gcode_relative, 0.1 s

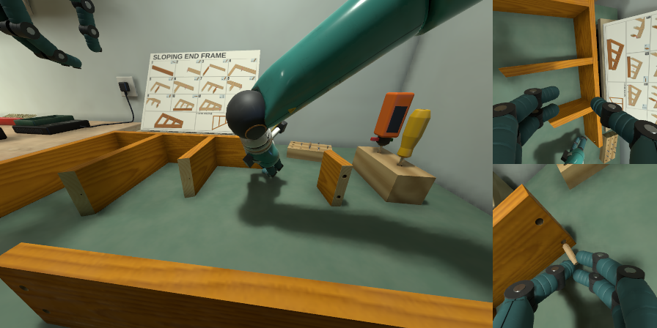R 621 -55 33, 68 -22 -70, -59 -73 -35, 0, tips 0 -8 145, 12 9 147, -12 5 146. L 522 275 294, 53 1 -85, 81 -29 50, 36, tips 0 27 145, 12 -26 147, -12 -26 147. Base. Head 0 25. Camera 199 0 236, 91 0 -42, 0 -100 0

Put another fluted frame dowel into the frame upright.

T1 G91 G1 X2.5 Y-0.5 Z-0.1
T2 G91 G1 X0.0 Y0.0 Z0.0 A0.0 B0.0 C0.0 S35.4
